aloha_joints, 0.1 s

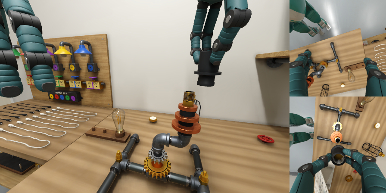R joints 101 60 -64 109 -74 99 -101, 404 -139 328, 4 -1 -100, 99 -10 4, 25, tips 0 -21 145, 12 20 146, -12 22 146. L joints 96 64 -62 121 108 -96 -50, 352 146 300, 0 0 -100, 64 77 0, 126, tips 0 76 145, 12 -74 147, -12 -74 147. Torso joints 486. Base. Head -4 16. Camera 201 -7 311, 96 -7 -28, -7 -100 0
[1.675, 1.115, -1.085, 2.110, 1.877, -1.684, -0.874, 1.00, 0.000, 0.076, 0.145, 0.012, -0.074, 0.147, -0.012, -0.074, 0.147, 1.756, 1.048, -1.124, 1.909, -1.298, 1.730, -1.761, 0.20, 0.000, -0.021, 0.145, 0.012, 0.020, 0.146, -0.012, 0.022, 0.146, 0.486, 0.000, 0.000, 0.000, -0.070, 0.279]

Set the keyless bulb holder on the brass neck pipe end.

[1.668, 1.113, -1.089, 2.106, 1.874, -1.681, -0.879, 1.00, 0.000, 0.075, 0.146, 0.012, -0.074, 0.146, -0.012, -0.074, 0.147, 1.761, 1.023, -1.146, 1.887, -1.296, 1.720, -1.762, 0.08, 0.000, -0.001, 0.137, 0.012, 0.005, 0.141, -0.012, 0.006, 0.141, 0.488, 0.000, 0.000, 0.000, -0.070, 0.279]
